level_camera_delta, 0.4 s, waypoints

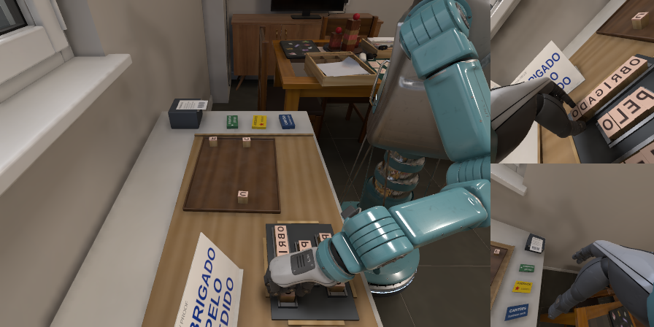R 120 107 927, 0 100 0, -84 0 54, 96, tips 15 -12 123, 21 106 124, 4 106 125. L 77 508 232, 0 100 0, 100 0 -2, 21, tips 15 -21 124, 15 -71 126, 6 -44 64. Base. Camera 555, 0 64 77, 100 1 0

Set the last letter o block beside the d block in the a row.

R500500499500500500500 L500440500501500500504t500503500i500496500m500500510 B500500500
